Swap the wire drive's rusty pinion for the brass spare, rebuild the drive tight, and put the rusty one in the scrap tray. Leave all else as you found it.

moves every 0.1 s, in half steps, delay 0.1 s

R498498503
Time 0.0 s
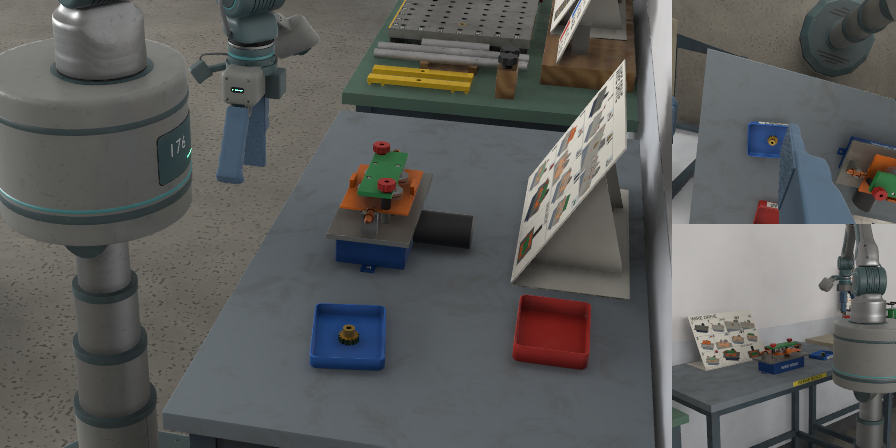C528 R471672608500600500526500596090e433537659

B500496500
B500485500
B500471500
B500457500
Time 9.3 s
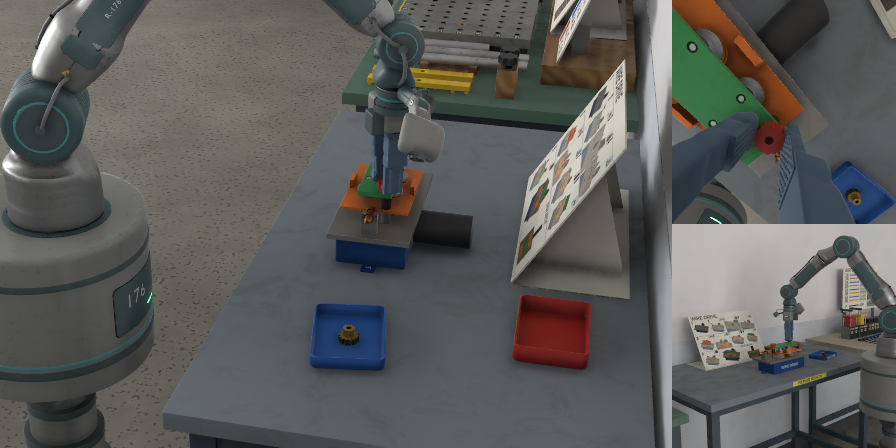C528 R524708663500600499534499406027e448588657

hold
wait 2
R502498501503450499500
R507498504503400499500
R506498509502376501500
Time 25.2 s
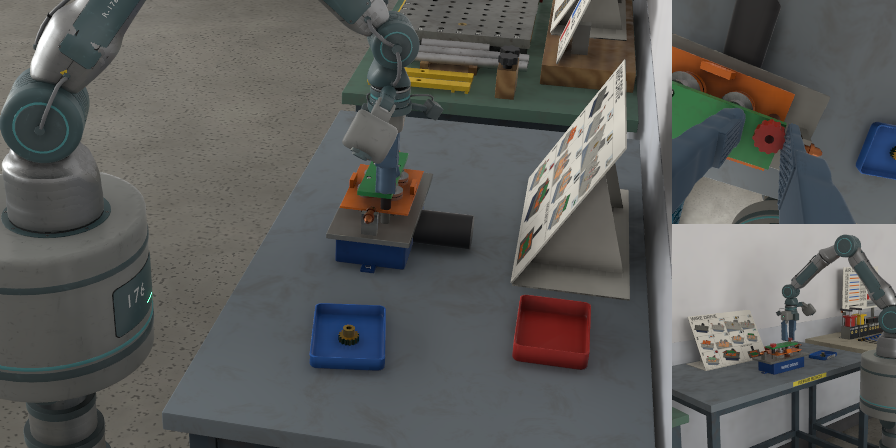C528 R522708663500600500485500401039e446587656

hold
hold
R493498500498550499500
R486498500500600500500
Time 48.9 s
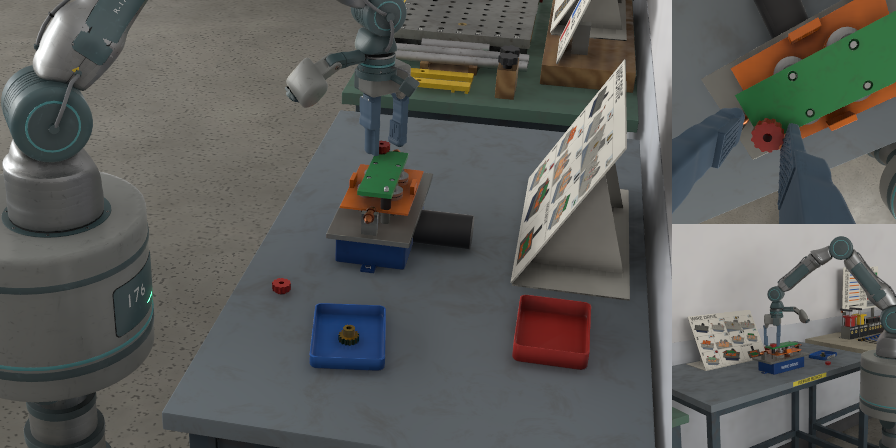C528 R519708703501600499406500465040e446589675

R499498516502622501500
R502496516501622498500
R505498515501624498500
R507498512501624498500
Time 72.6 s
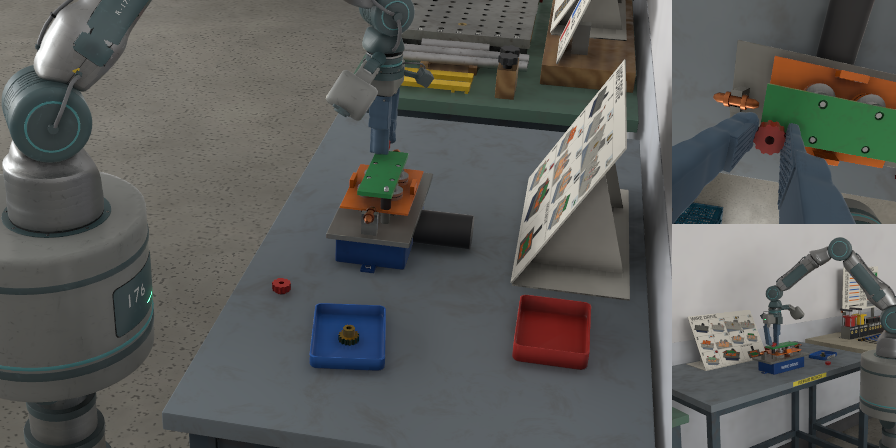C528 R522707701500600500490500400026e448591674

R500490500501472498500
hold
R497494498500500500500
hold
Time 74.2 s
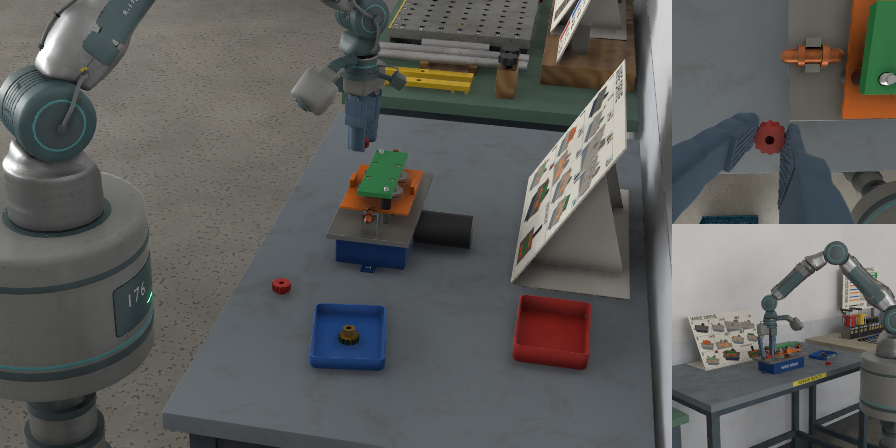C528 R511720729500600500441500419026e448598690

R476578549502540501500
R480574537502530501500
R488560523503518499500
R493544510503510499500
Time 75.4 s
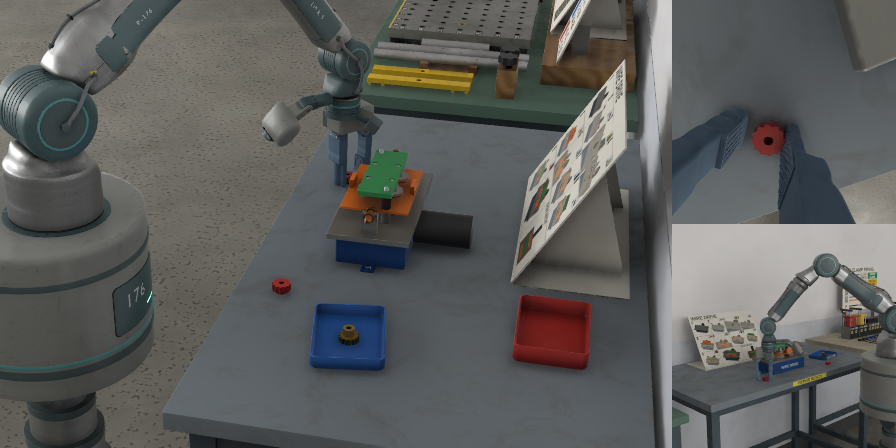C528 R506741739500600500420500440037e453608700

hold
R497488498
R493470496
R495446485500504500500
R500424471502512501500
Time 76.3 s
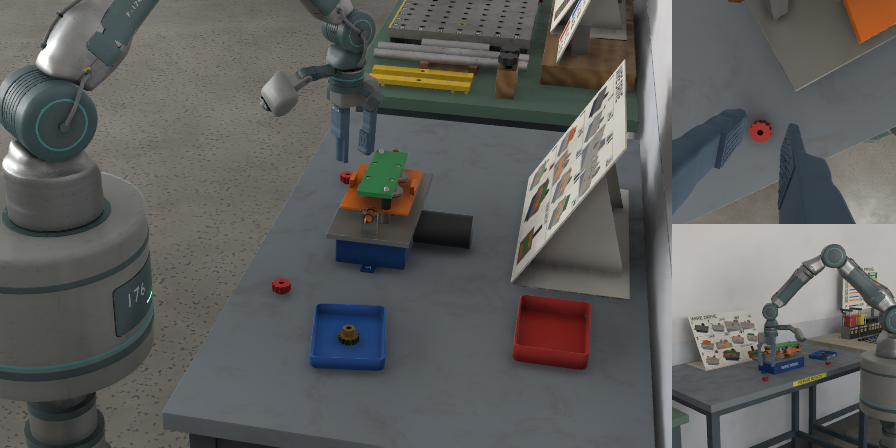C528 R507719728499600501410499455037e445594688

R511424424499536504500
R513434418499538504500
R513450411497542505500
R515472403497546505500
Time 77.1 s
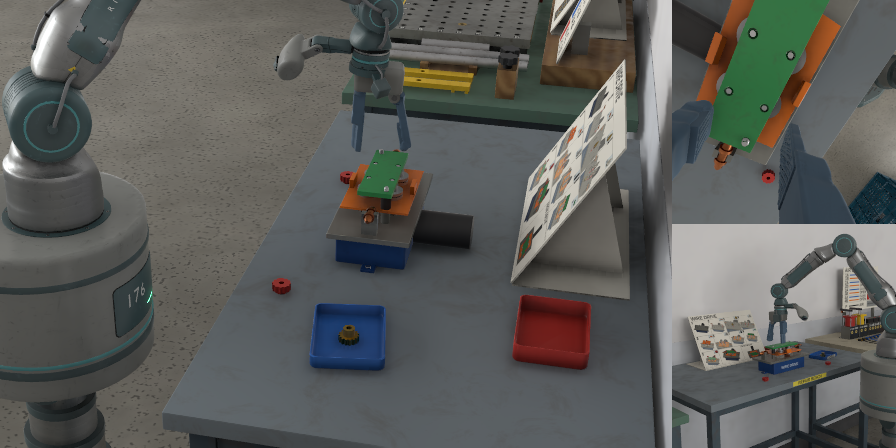C528 R514704694492600502401492512066e444586668

R502498463497516501500
R499498483
hold
R498498499500500500500
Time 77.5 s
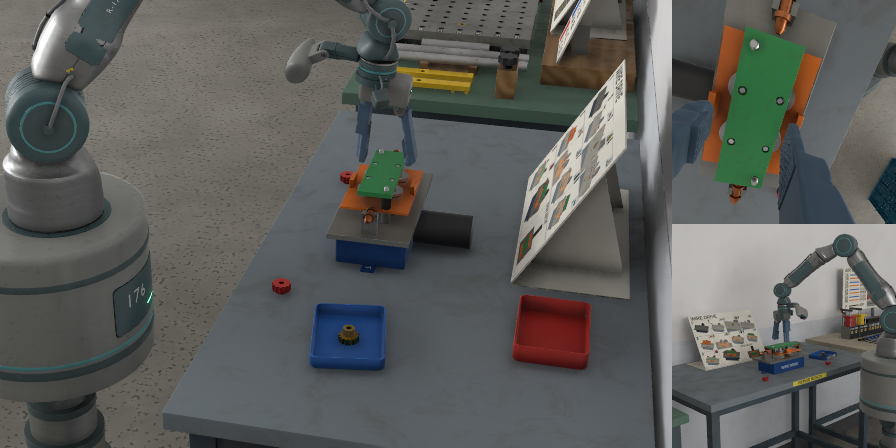C528 R515704687492600502403491522066e444586666

hold
hold
R497510498
R497522498
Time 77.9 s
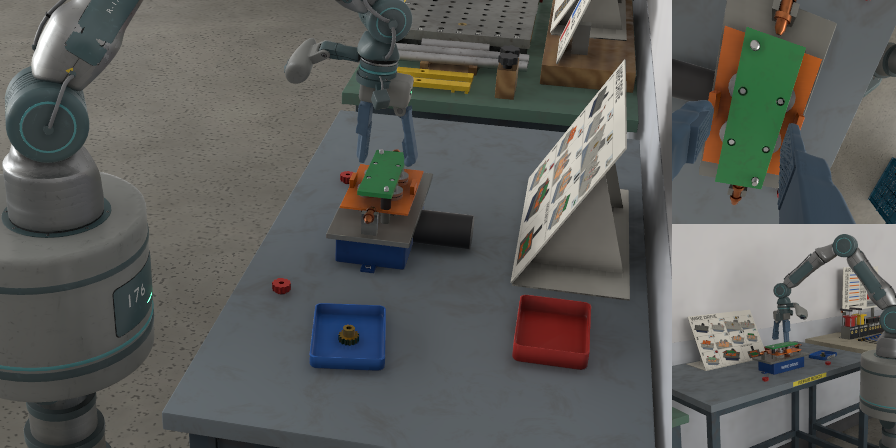C528 R515705687492600502403491522066e445587666

R497530498
R498526499
R501514498
hold
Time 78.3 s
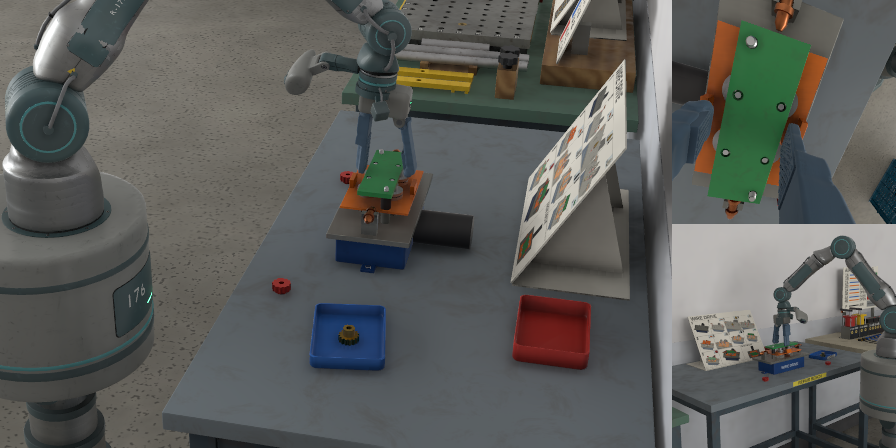C528 R515711687491600502403491522066e447589667

R501498498
R499498497500500500460
R498498499500500500460
R498496499500500500460
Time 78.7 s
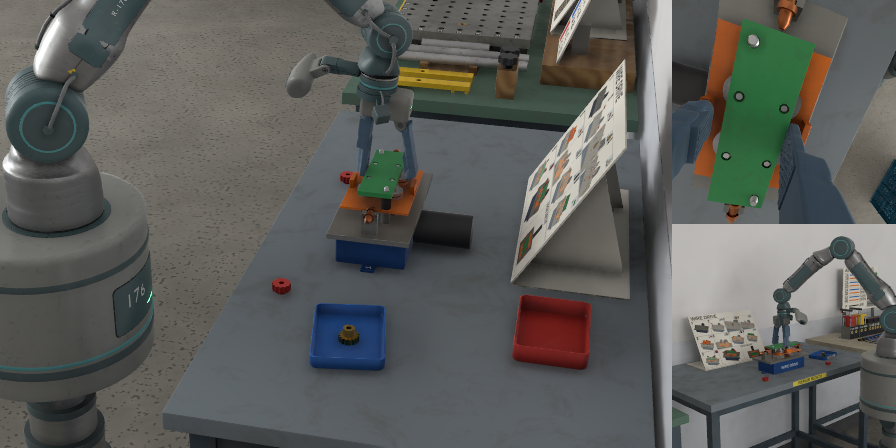C528 R515711687491600502403491522057e448589667

R498496499500500500490
R498494499500500500490
R497484498500500500490
R497470498
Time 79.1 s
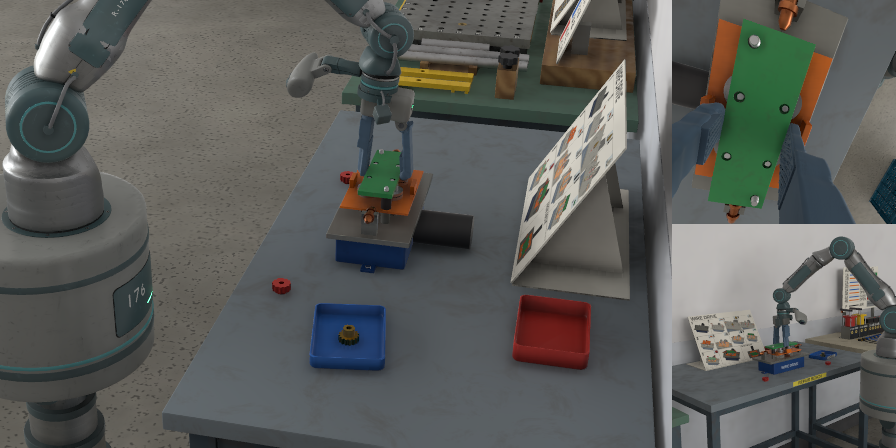C528 R516711687491600502403491522057e447589667

R497462498
R498464499
R498476499
hold
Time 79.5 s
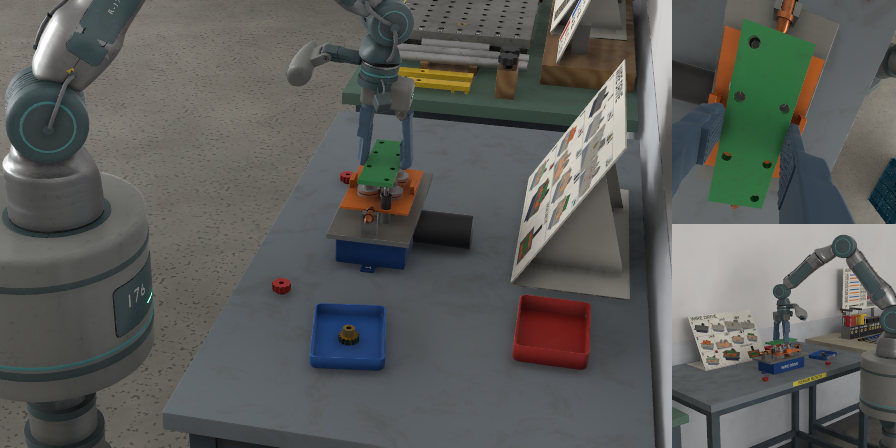C528 R515704687491600502403491522057e445587666

hold
hold
R506496480499498497500
R517494456499494497500
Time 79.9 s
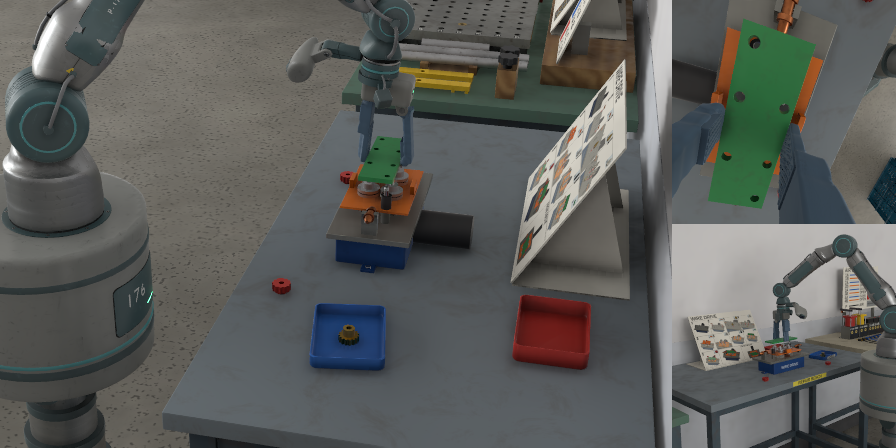C528 R516704686491600502403491522057e445587665

R529494426501490498500
R538496408500488500500
R543498397500486500500
R544500395498484499500
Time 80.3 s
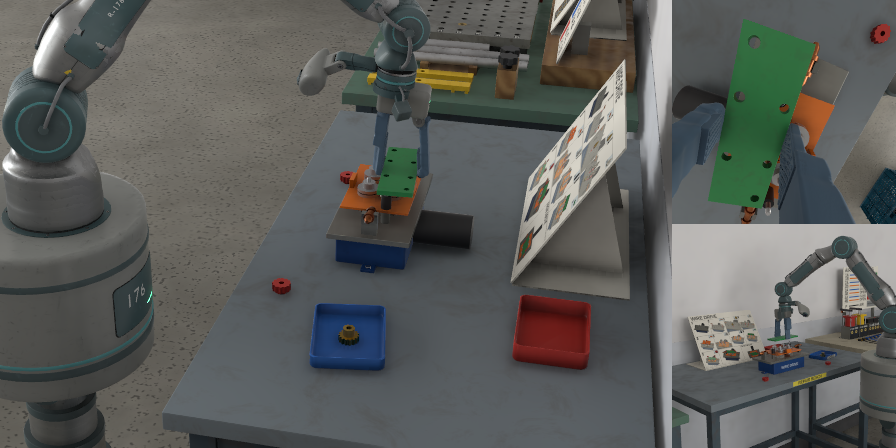C528 R525704666491600502401491512057e450589658

R543516397498486499500
R541534400497486498500
R540550405498486499500
R536558411498488499500
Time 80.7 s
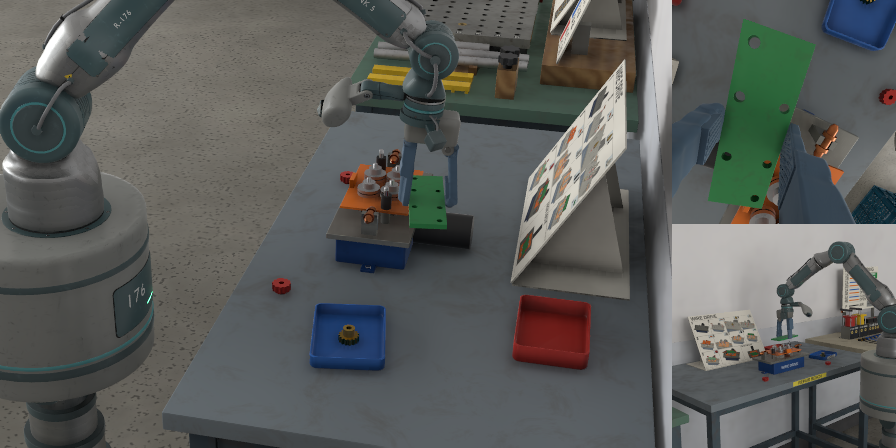C528 R533711648491600501400491502057e458596650

R527576429499490497500
R518592450
R510598473498496496500
R505594489498498499500
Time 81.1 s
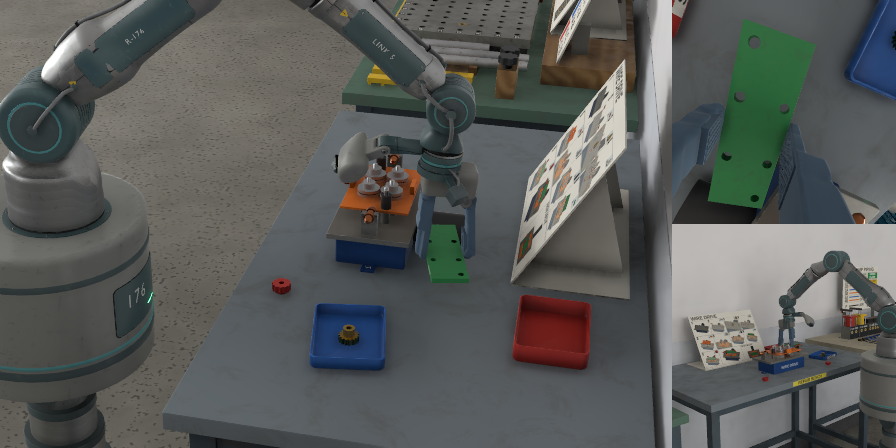C528 R539731636491600500400491497057e468607644

R499576497
R498554499
R498524499
R497506501
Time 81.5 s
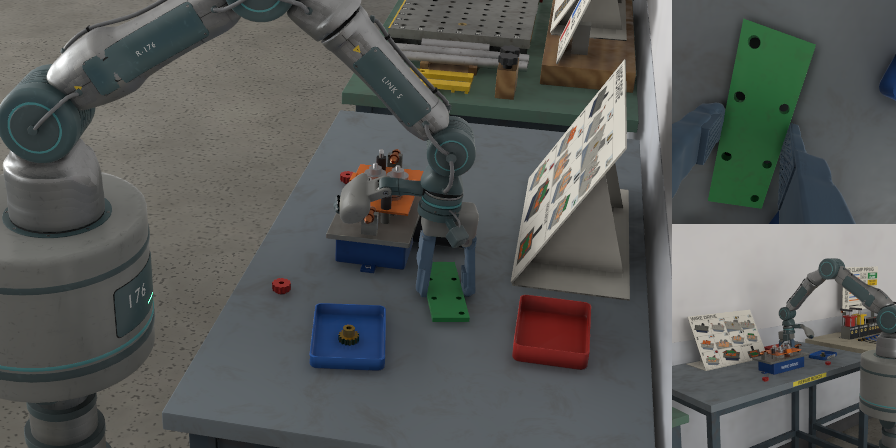C528 R539741636492600500400492497057e473614643

hold
hold
R498496499
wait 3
R497498501500500500511
hold
hold
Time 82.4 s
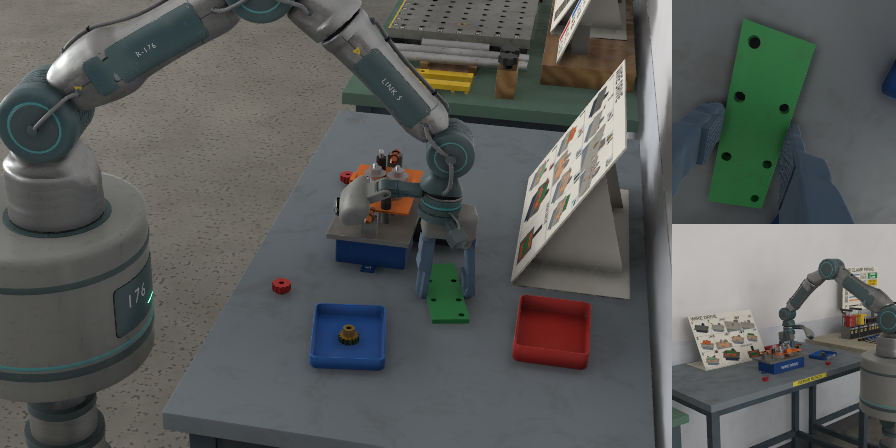C528 R539741636491600500400491497060e473614643

hold
R498492499
R494478501
R491456503
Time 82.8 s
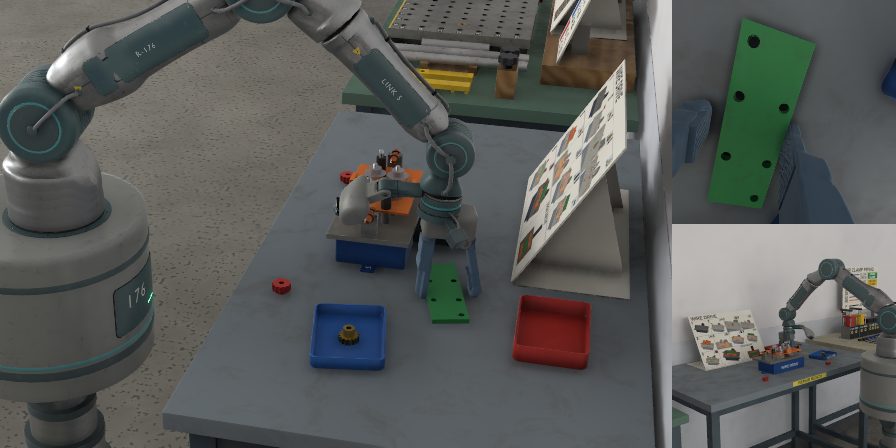C528 R539740636491600500400491497068e472613643

R486432510499504497500
R485416519499508497500
R479410532499512497500
R474414543499518497460
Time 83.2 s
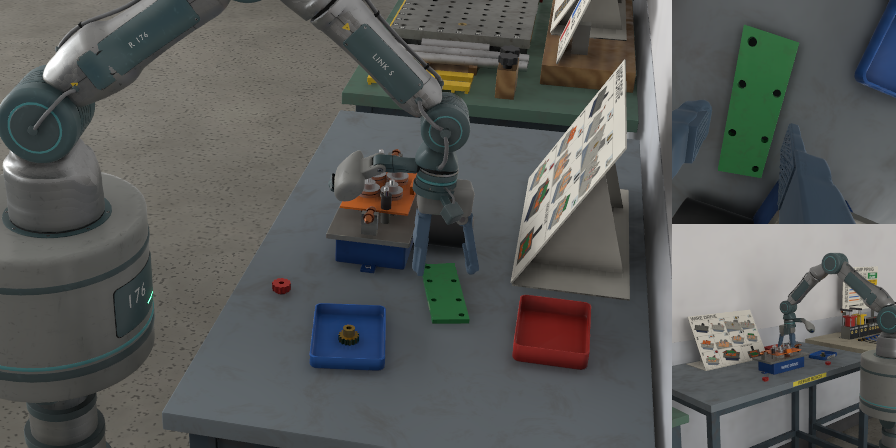C528 R536724640493600500400493502068e464602646

R467422555499522497500
R462428561499524497500
R460432565501526496500
R459440567501526496500
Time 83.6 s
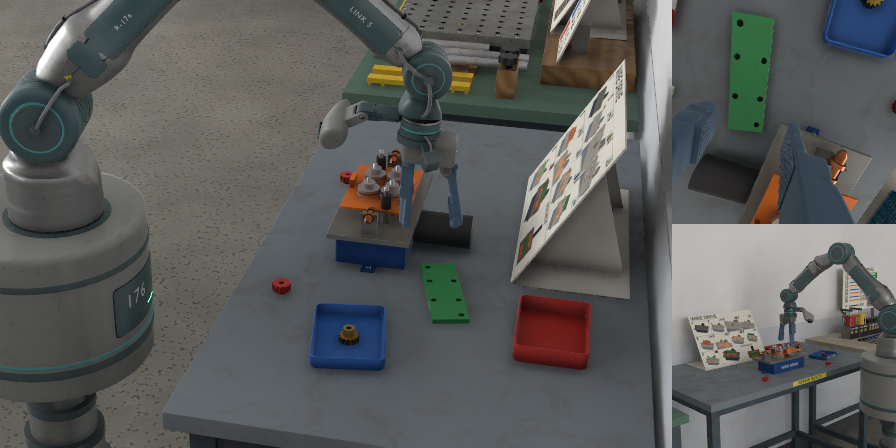C528 R529709652496600500402497520028e452591652

R458458568501528496500
R463480564501526496500
R470494550501520496500
R479500532501512498500
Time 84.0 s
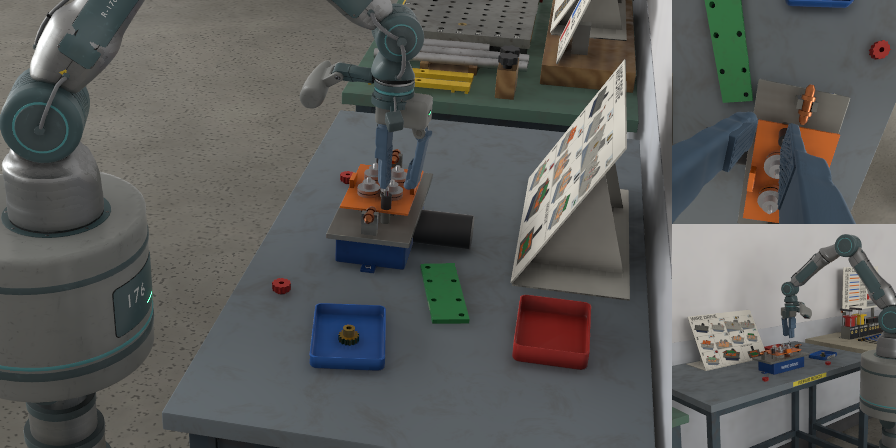C528 R522704664500600499407500536028e444585657

R489502514
hold
hold
hold
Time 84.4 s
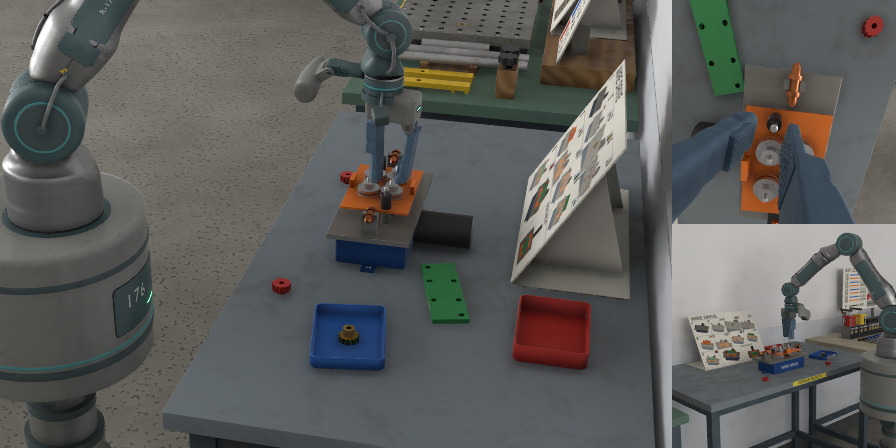C528 R520705667500600500408500539028e443585658

R498508499
R498522499
R498538499
R498542499
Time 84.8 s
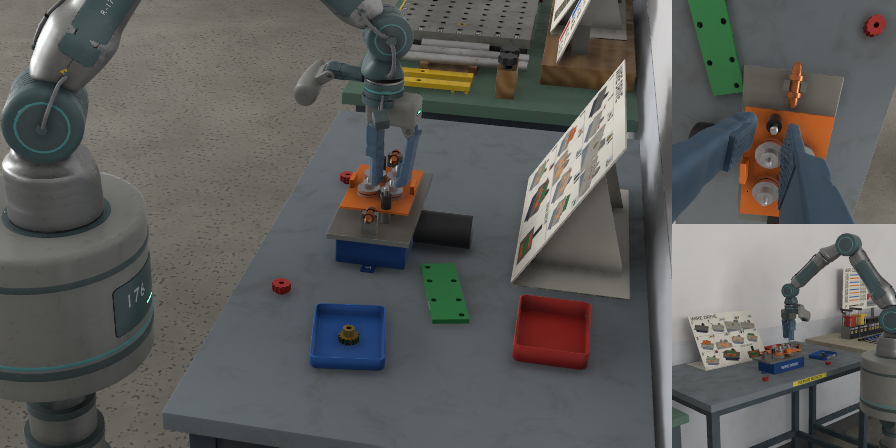C528 R520708667500600500408500539028e446586658

R496538499
R496528499
R499514497
R502502497
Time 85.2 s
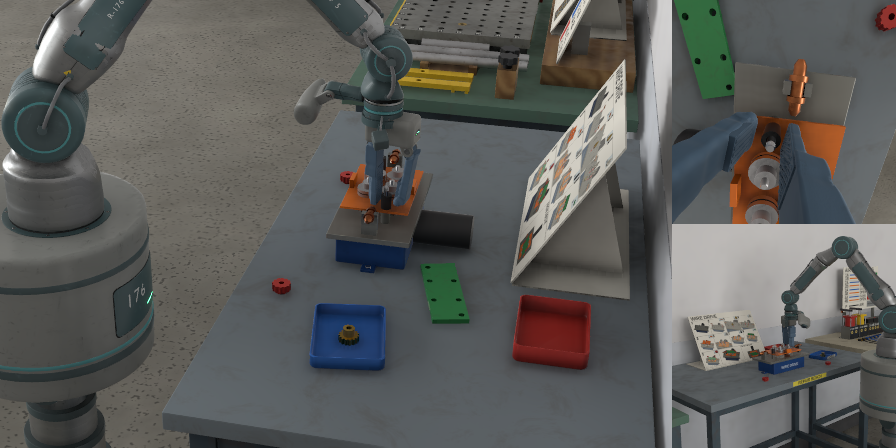C528 R520716667500600500408500539028e449589659

R502498497
hold
hold
R498496499500500500472
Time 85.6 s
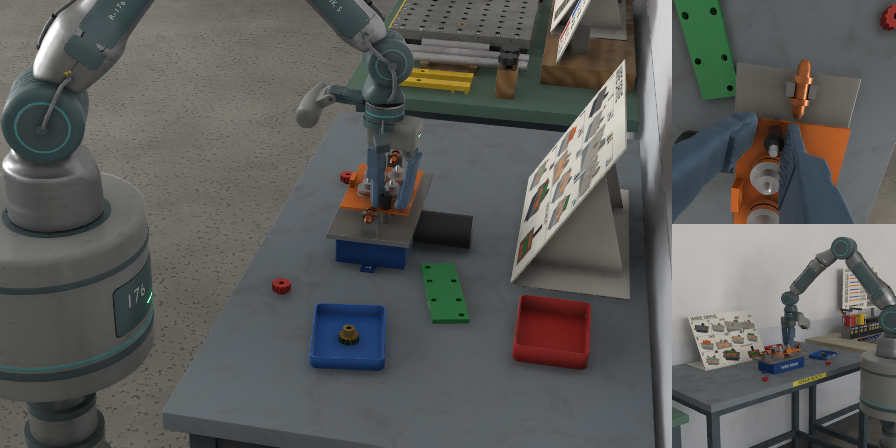C528 R521716667500600500408500539028e449589659

hold
hold
hold
R497496498
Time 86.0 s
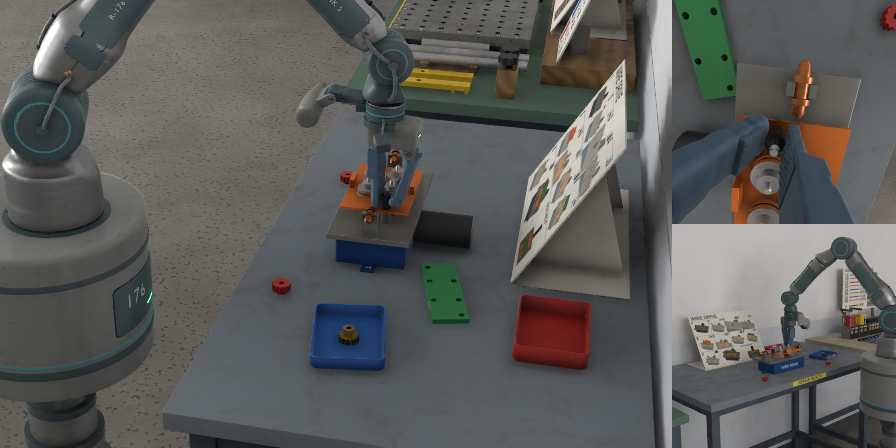C528 R521716667500600500408500539016e450589659

R497484498
R497470498
R498452499
R498444499
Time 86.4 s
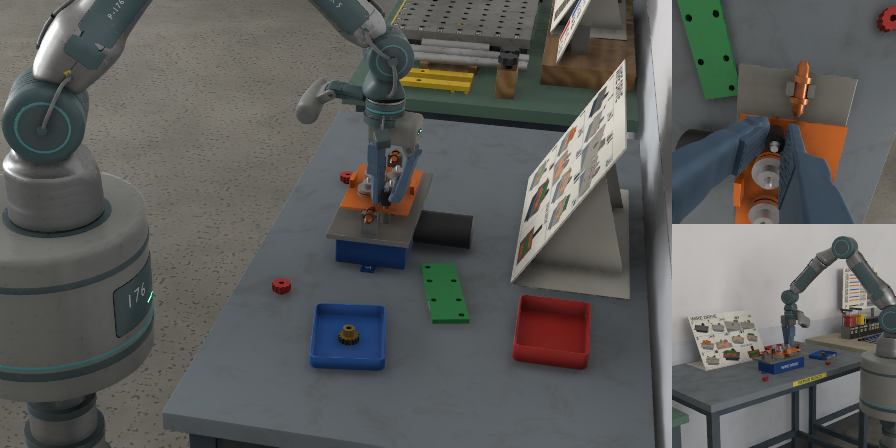C528 R521712667500600500408500539016e447587658

R498450499
R497464498
R498480499
hold
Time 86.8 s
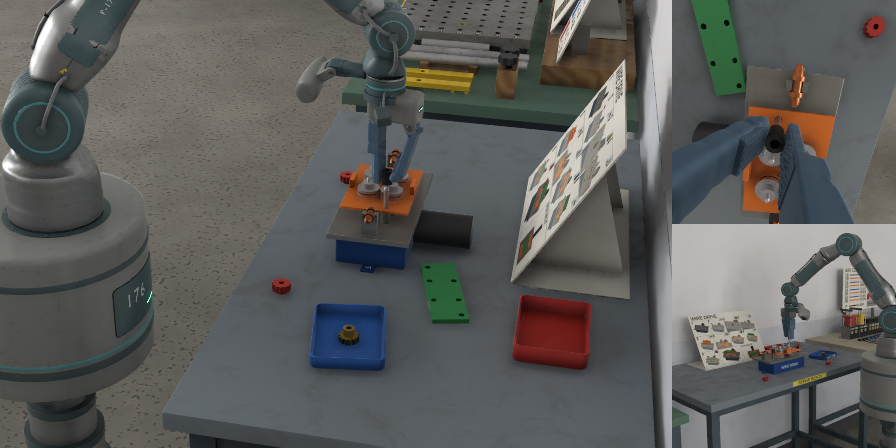C528 R521704667500600500408500539016e443585658

hold
hold
R496496481500494500500
R497498460500486500500
